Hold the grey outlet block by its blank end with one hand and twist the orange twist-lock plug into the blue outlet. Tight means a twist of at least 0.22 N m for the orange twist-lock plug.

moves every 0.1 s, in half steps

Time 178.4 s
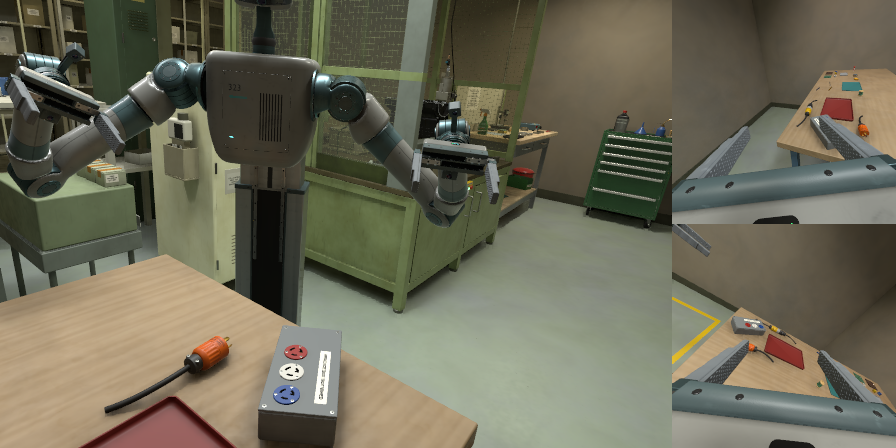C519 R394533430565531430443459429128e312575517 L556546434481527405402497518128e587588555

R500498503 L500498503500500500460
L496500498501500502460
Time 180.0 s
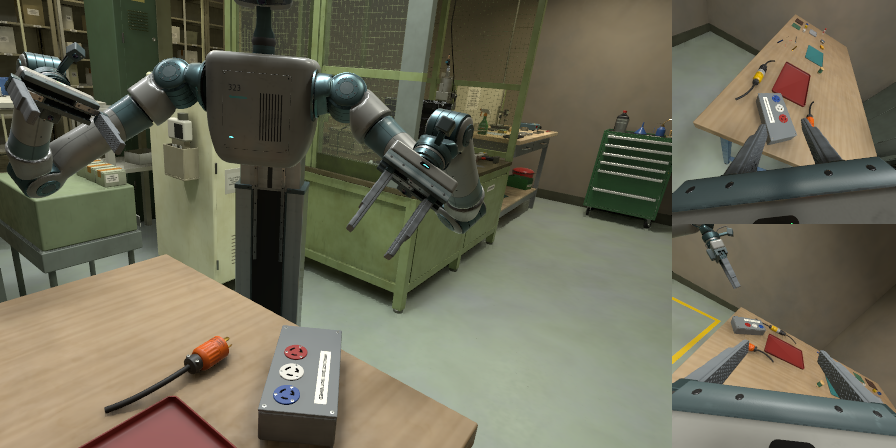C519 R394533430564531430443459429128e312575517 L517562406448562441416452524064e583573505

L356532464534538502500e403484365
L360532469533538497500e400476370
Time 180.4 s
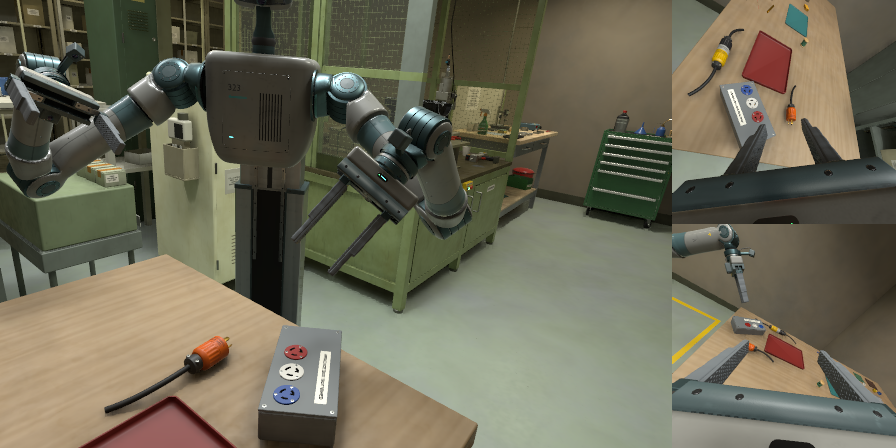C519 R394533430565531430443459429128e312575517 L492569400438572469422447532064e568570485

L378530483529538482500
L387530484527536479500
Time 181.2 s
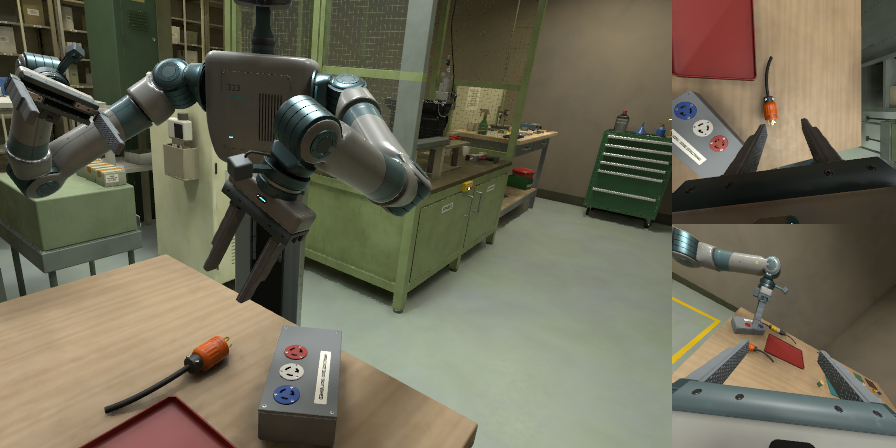C519 R394533430565531430443459429128e312575518 L462580396461592510422461548064e535549457

L457530480511518456500e381408448
L466530478509514453500
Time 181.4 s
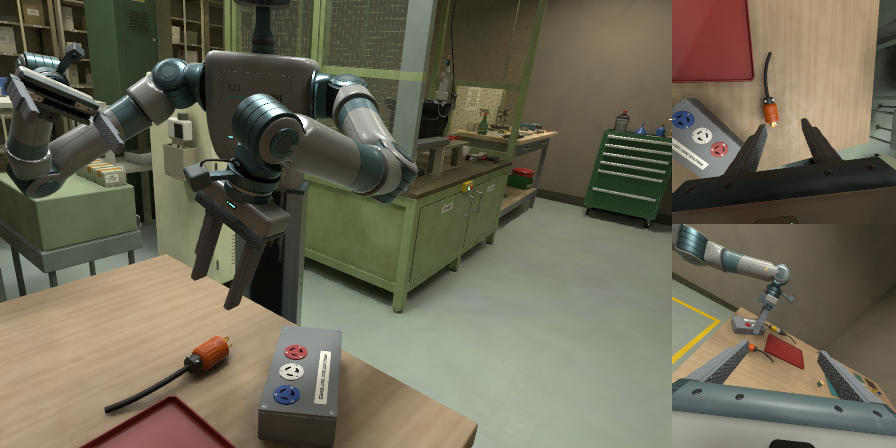C519 R394533430565531430443459429128e312575518 L458583394473595515420469551064e526542452

L473528475506510452500
L480530475503506452500
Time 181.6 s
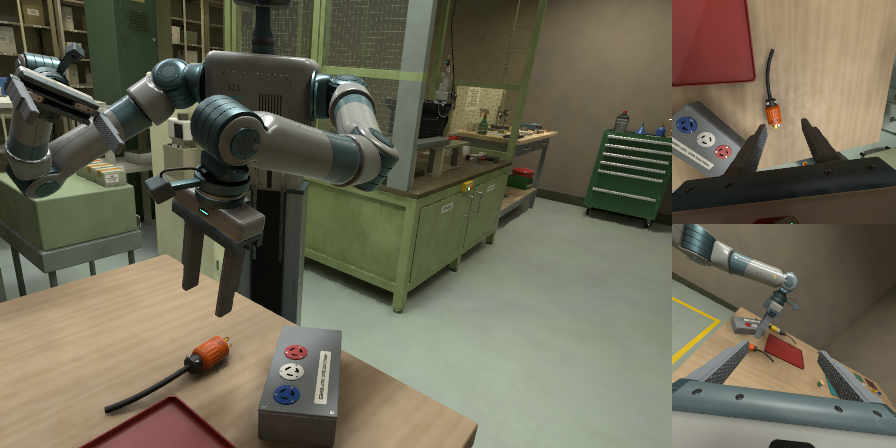C519 R394533430565531430443459429128e312575518 L456585393483597517418476553064e516536450

L486530473501504452500
L494538479500502457500
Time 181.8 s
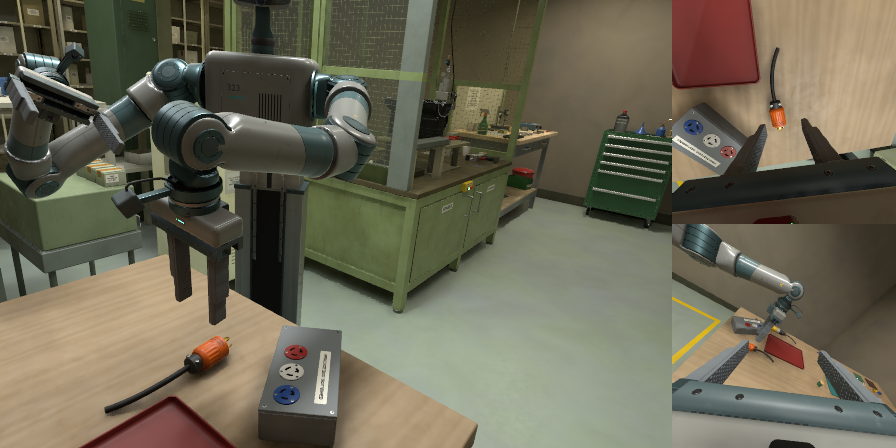C519 R394533430565531430443459429128e312575517 L455587390496598519417486554064e505532449

L499548486499500466500
L504552495
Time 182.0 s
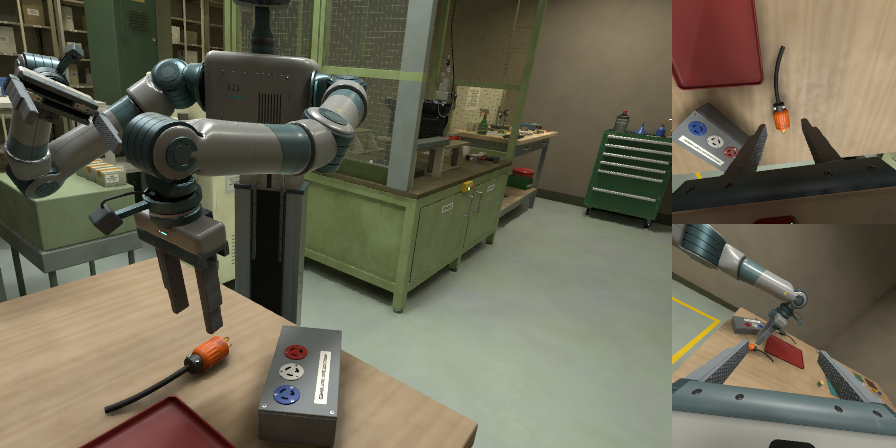C519 R394533430565531430443459429128e312575517 L454591389506598519416495554064e495529449

L506546501
L508534504496500495500
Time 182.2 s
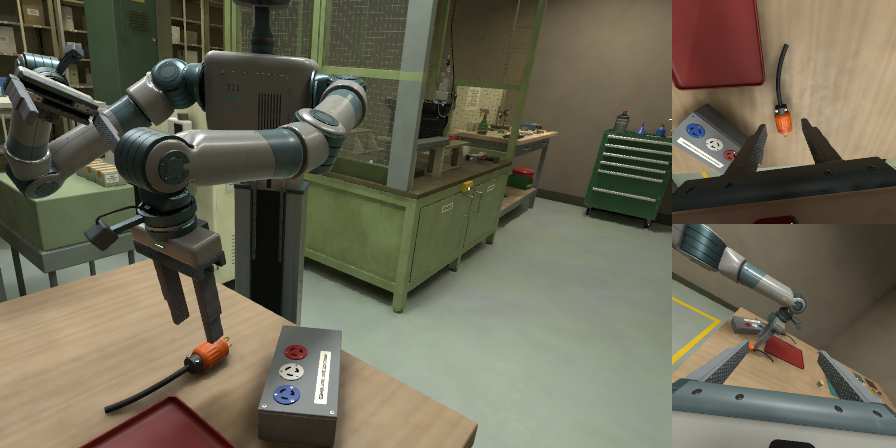C519 R394533430565531430443459429128e312575517 L454596388510598518416499554064e492530450

L504520505
hold
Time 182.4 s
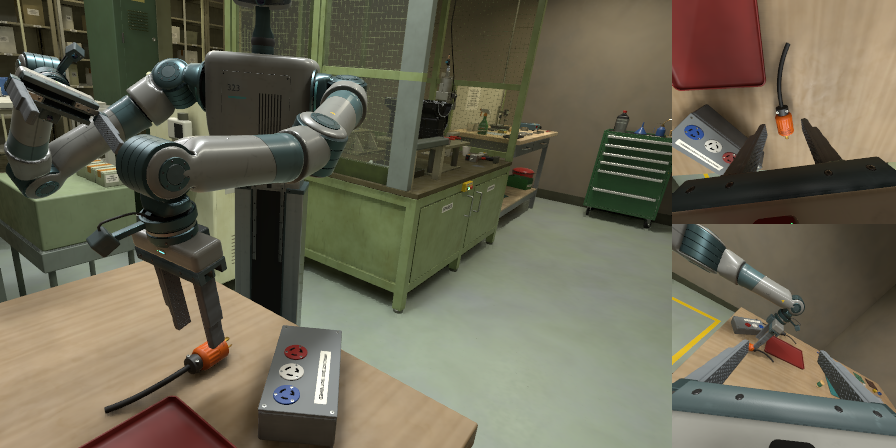C519 R394533430565531430443459429128e312575517 L455597388511598517416500554064e492531450

L501502504500500500500
hold
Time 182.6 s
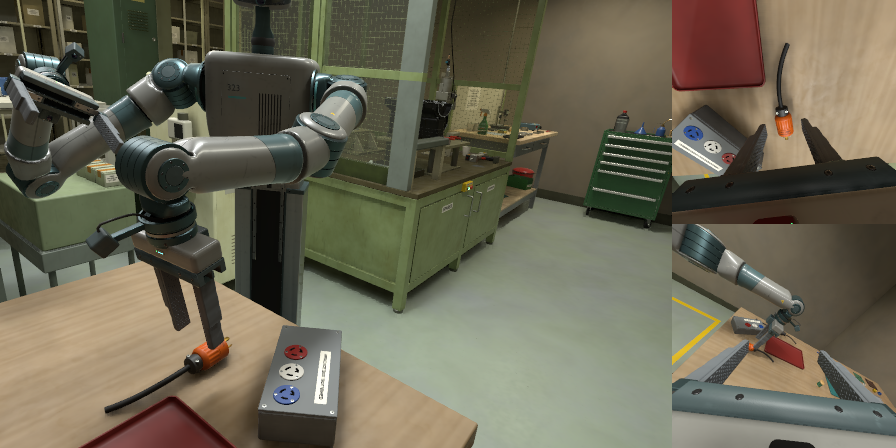C519 R394533430565531430443459429128e312575517 L454598388511598517416500554064e492532450

hold
hold
L502498506
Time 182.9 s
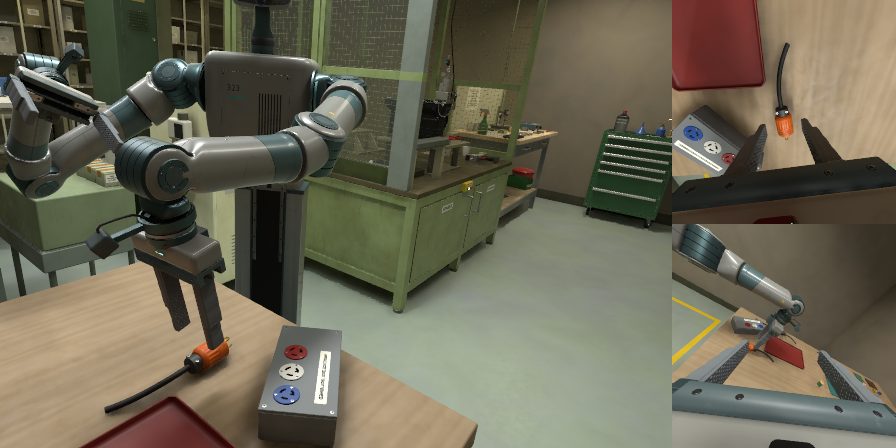C519 R394533430565531430443459429128e312575518 L454598388511598518416500554064e491531450

L503506508
L505518509500498500500
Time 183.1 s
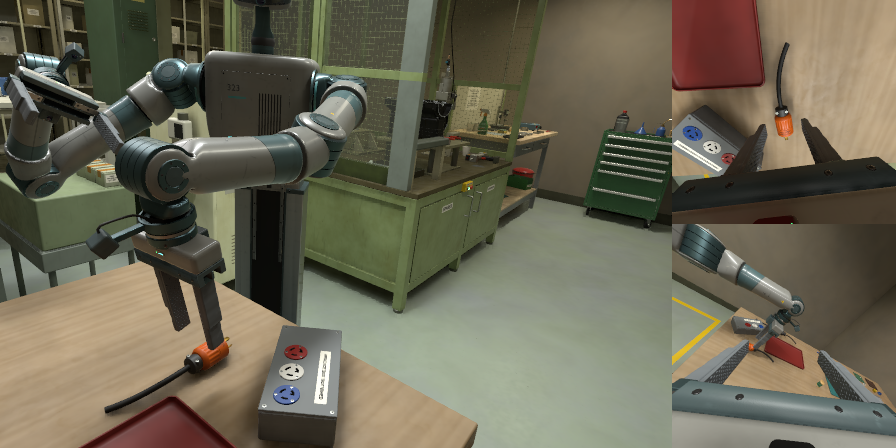C519 R394533430565531430443459429128e312575517 L454598388511598518416500554064e492532450

L509536511
L509552511
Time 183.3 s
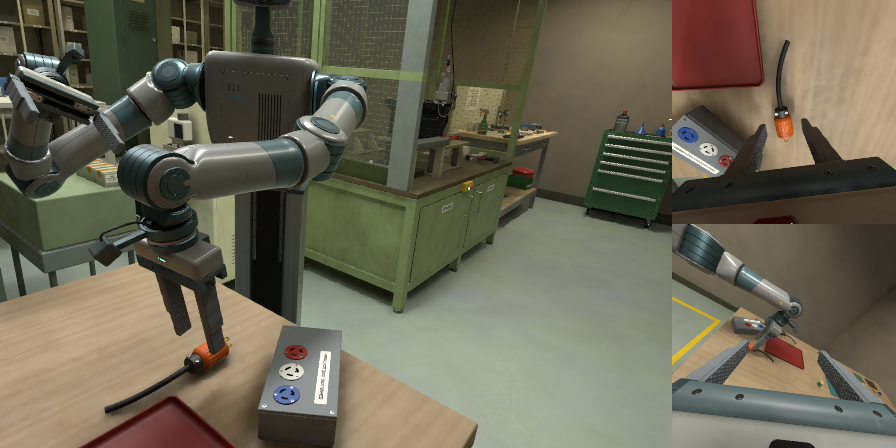C519 R394533430565531430443459429128e312575517 L455601389511598518415500553064e492533450

L509560511
L507558509
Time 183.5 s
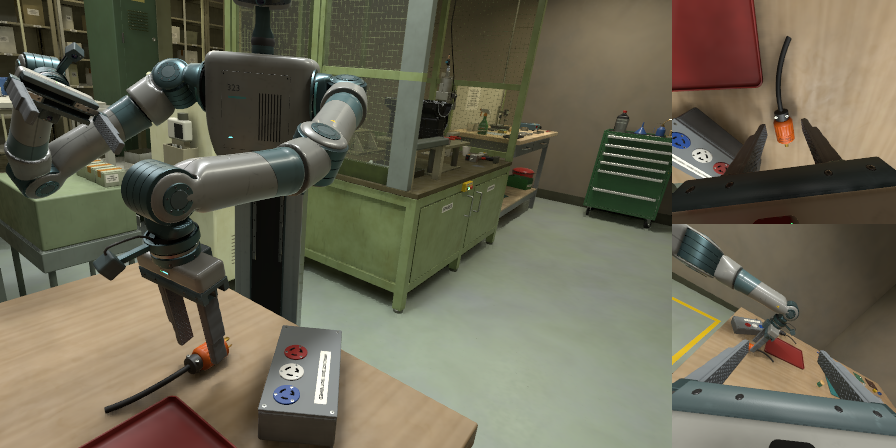C519 R394533430565531430443459429128e312575517 L455606390511598518415500553064e493536450

L507546509
L506530508
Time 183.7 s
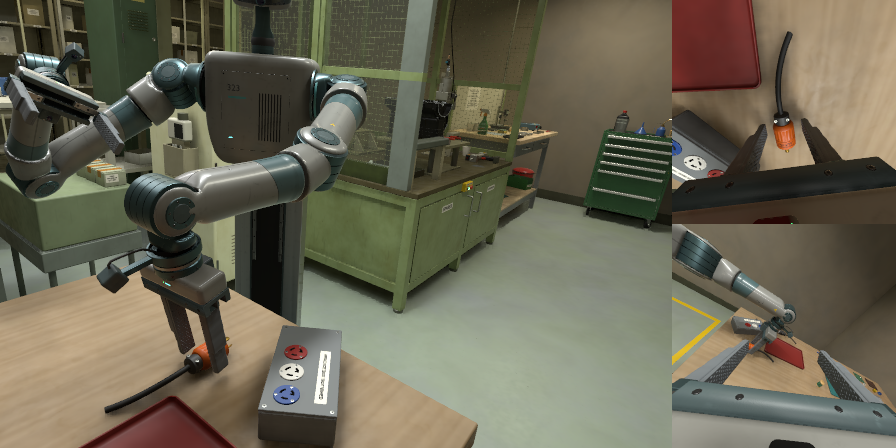C519 R394533430565531430443459429128e312575517 L455609390511598518415500553064e493538451

L505516506
hold
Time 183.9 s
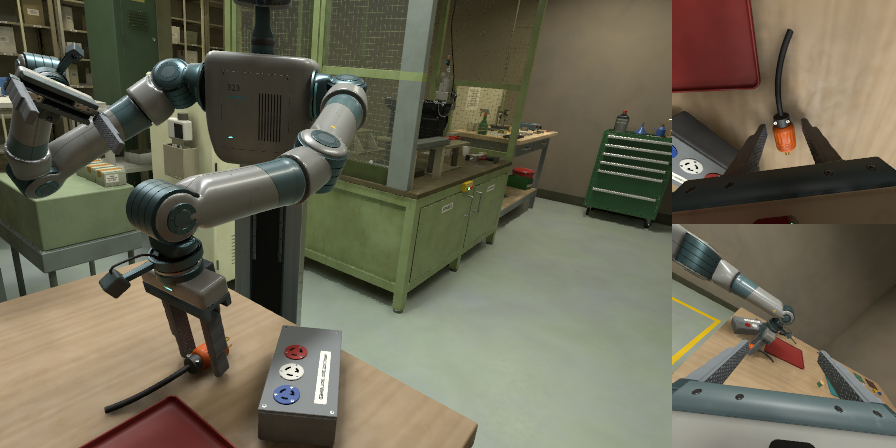C519 R394533430565531430443459429128e312575517 L456611390511598518415500553064e493539451

hold
L502500503500500500460
